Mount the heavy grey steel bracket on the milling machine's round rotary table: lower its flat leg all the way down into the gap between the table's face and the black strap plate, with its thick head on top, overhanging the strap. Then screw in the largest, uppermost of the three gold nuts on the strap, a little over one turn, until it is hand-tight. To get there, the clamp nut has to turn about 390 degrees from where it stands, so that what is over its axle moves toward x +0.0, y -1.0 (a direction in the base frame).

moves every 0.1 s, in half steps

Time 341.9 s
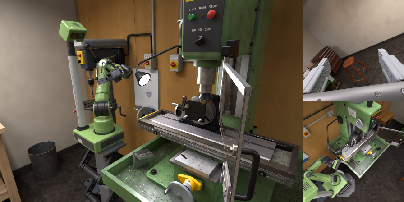C517 R437540494467507406416543533094e416533587

R500500498
R498512488505500497500e500500502
R492534474513498492500e496498497
R483560457522498487500
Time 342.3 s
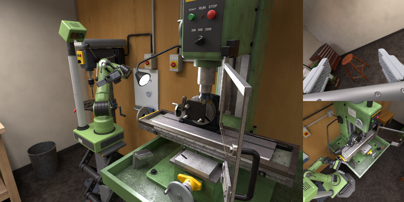C517 R436545491468513406417544534094e416533587

R479584442531498483500
R478602434538496478500
R483612432543496474500
R492620438545496473500
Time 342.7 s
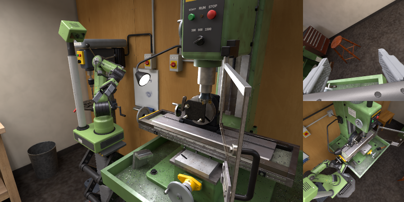C517 R432563479473538412423546543094e410526575

R501626443547496473500e515476444
R514628452551496472500e546484455
R522628461554496468500e562484443
R537626470556494465500e551478411
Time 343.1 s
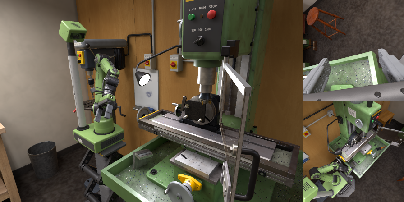C517 R434593469488574434432542560094e418522562

R548622477557494463500e528478377
R557614485559494463500e502486350
R564604494561494463500e472500335
R571588501561494463500e445518325
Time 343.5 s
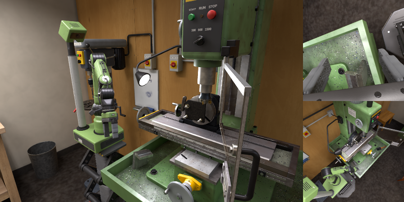C517 R446616467512595471439530573094e419519533

R578574506559494463500e425540322
R582556507559494463500e417566327
R582540507559494463500e424588340
R578524506557496463500
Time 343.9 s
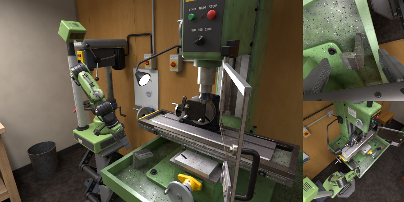C517 R463627468537592512441513580094e404531498

R574512506554496466500
R564516508545496473500
R553532513531496481500
R538542516516498490500
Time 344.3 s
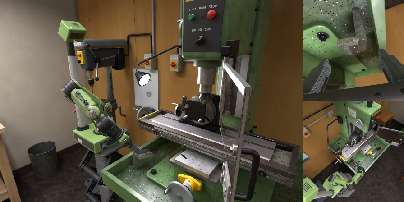C517 R474631469550578537441500580094e399550478

R528542517505500497500
R516530515
R507514507
R500502502
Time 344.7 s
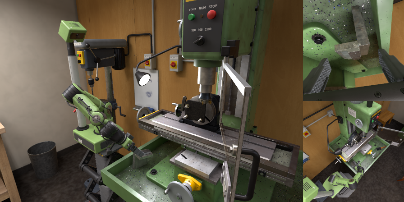C517 R478638471551577539440499580094e401555474

hold
hold
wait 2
R502496502
hold
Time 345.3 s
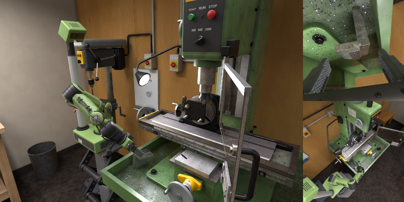C517 R478638471551577538441500580094e401555474

hold
R503500505
R512516512
R521536520500500498500
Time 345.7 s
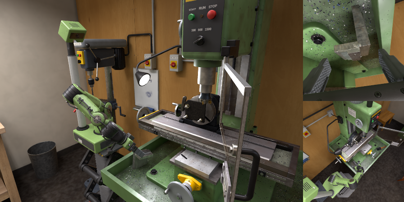C517 R479640473551577538441500580094e402555473

R526546525
R528544525
R528542525
R529540523e520536479
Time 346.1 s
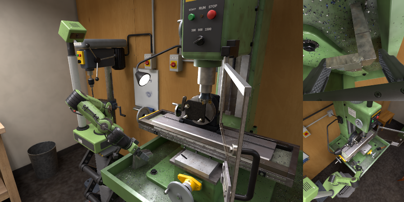C517 R485650477552576539441500580094e406562469

R527536521e515536480
R521530518
R514518512
hold
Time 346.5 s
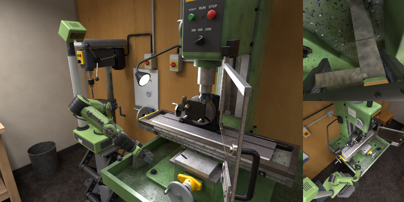C517 R489655480552576539440500580094e410568466

hold
R500496502500500500493
hold
R500498502
R500498500500500500493
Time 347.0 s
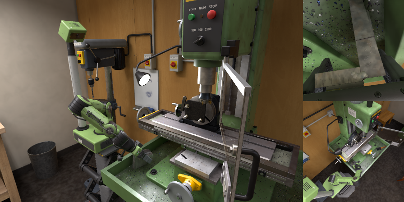C517 R489655480552576539441500580087e410568466

hold
R500498502500500500493
hold
R500498502500500500493
hold
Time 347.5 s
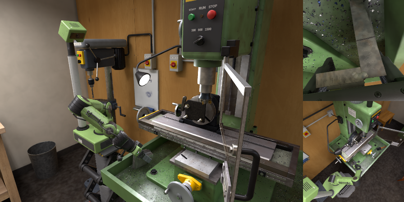C517 R489655480552576539441500580077e410568466

hold
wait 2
R500492500498506500500
R500486498500512500500
R503484494500524500500
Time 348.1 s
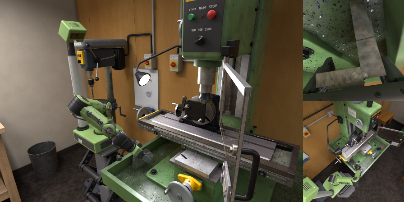C517 R489655480554576536445500584077e409568466

R504484490500532500500
R502486488498538500500
R500486488500538500500
R500488486500538500500
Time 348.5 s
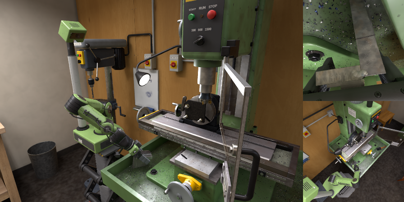C517 R489654477562576520469500595077e405567467

R500488486500538500500
R498490486500540500500
R498490486500540500500
R498490486500540502500
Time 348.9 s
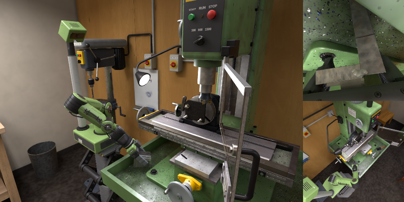C517 R490654474565576504493500600077e404565467

R496490485500538502500
R496490485500538500500
R496492485500538500500
R494492487500540502500
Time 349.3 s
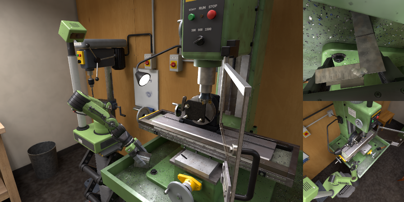C517 R489654471563576485524499597077e409563468

R494494487500540502500
R492494485500538502500
R492496485500536502500
R494502485500526502500e545486511
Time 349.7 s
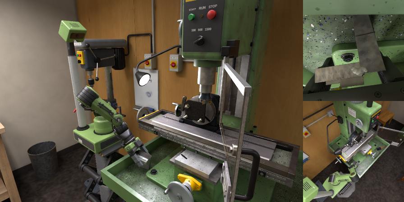C517 R489654469558576470548498588077e419558471

R496508489498516502500e525504498
R495510493
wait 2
R495510495499502504510
R495510495499502504505
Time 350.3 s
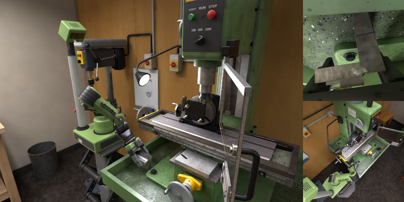C517 R489654468557576468551498586077e422558471

hold
hold
hold
hold
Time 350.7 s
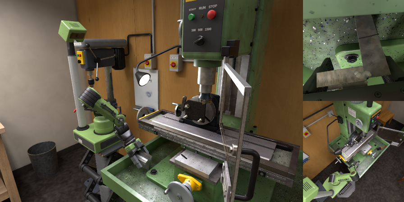C517 R488655468556576467552499586082e422559470

hold
hold
R500498502500500500512
hold
hold
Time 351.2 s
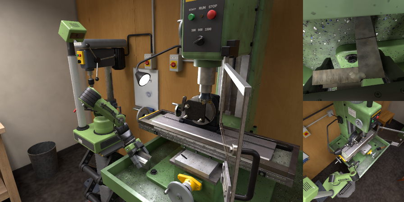C517 R488655468556576467552499585082e422559470

hold
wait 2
R499498504
hold
hold
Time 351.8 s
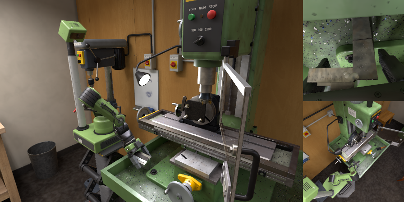C517 R488655468556576467552499586094e422559470

hold
R502498502500500500494
R501498504
R503498507500500500493
hold
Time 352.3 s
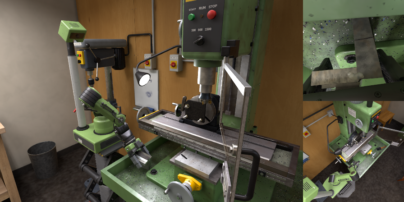C517 R488655468556576468552499586087e423559471

R502498502498500502496
hold
R500498502500500500500
R500498502500500500497
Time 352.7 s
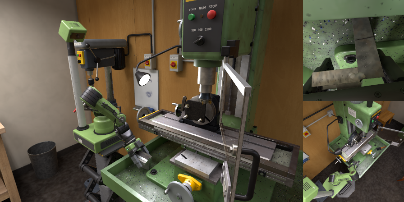C517 R489655468555576467552499586083e424558471

hold
R502498502
hold
hold
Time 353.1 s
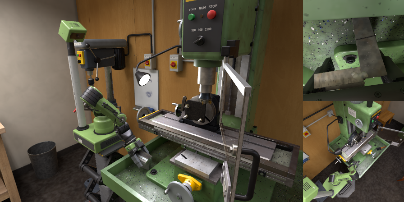C517 R489655469555577467551500586080e424558471

hold
hold
hold
R500498502500500500514
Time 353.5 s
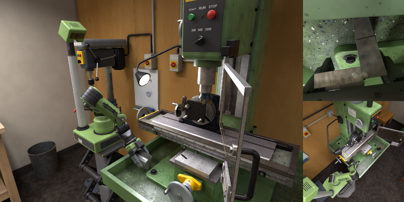C517 R489655469555577467551500586080e424558471

hold
hold
hold
hold
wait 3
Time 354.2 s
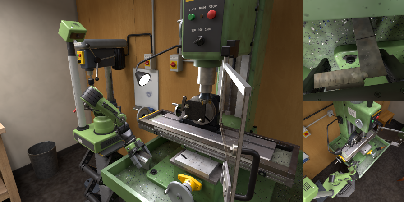C517 R489655469555577467551500586094e424558471

R491478505
R484454510
R477436515
R473430514502502498500
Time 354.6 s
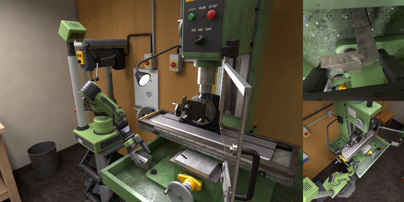C517 R486648470555577467551500586094e421550476

R471434503513502492500
R469442489529502486500
R472456473544504479500
R475466466555504472500e379538495
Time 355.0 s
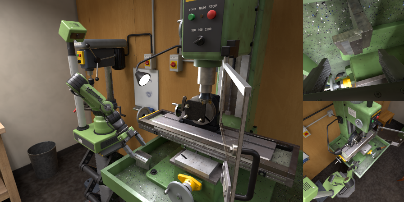C517 R480636469561577479553480582094e401544483

R479478466561504471500
R480488471561502475500
R483502479562502482500
R484510487563500486495
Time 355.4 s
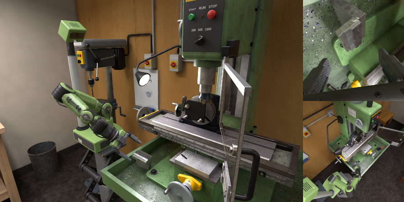C517 R476634463573567509548439563094e384557478

R488518496565500488500
R492526501562498492493
R495532507558496495500
R496534512553494498500
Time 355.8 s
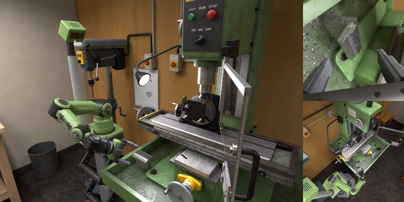C517 R473639462577552537543415531087e381576470

R498530512544494501493
R498524510534496501500
R499512508518498499493
R499504504506500499500
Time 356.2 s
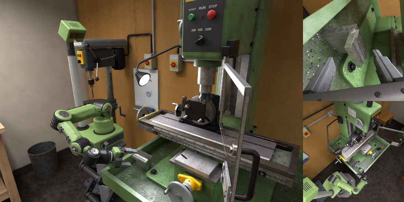C517 R473644463576541551542410510073e382588467

R502498502500500500493
R502498502
R502498502500500500493
hold
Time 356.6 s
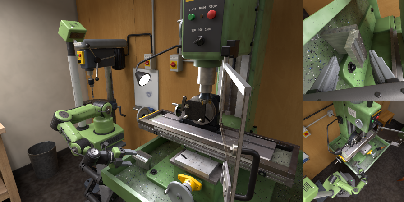C517 R473644464576540551542410509059e383588467

R502498502500500500495
R515504510503500496500
R529510519505500493495
R537512524506500489500
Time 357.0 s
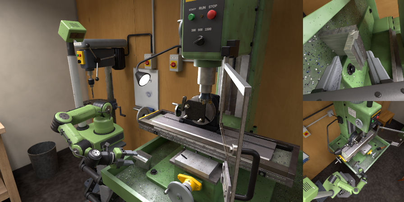C517 R475645465577537552540408508049e383591466

R535510522506502489494e511530494
R531506521506502489500e515518494
R531504521508502489500e526510490
R531502519506502489500e532504487
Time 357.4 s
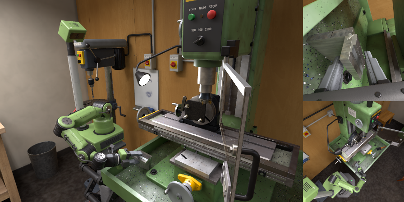C517 R482647470580529553532405503043e387596464

R528506517506502491500e530508491
R516502513503502494500e517504493
Re507500495
hold
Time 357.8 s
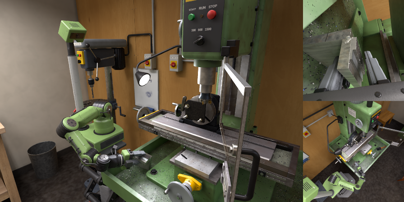C517 R486648472582524553528404500043e391596463

R502498502500500500495
hold
R502498502500500500495
R500498502
hold
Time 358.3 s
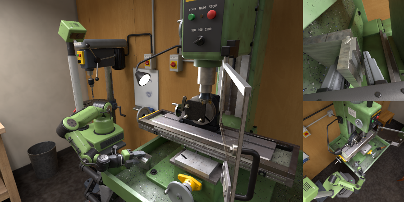C517 R486648472582523553528404500038e391596463

R500498502500500500495
hold
R502498502500500500495
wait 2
R500498502500500500495
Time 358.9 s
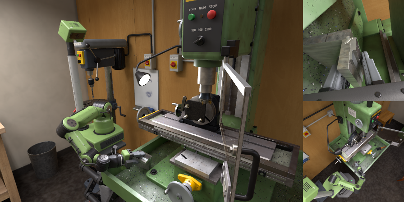C517 R486648472582523553528404500033e391596463

hold
R500500500
R500500500499500504495
R500500502499500504495
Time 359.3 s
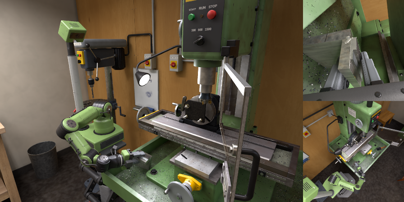C517 R486648472582521553526403499031e391598463

R500500500499500506504
hold
hold
R500498500499502504504
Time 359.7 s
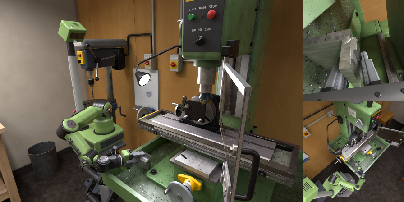C517 R486647472582520553525403499030e391598463

R500492500500504502500e500486498
R498490498502506500500e502484500
R496486497502506500504
R496482497502506498500
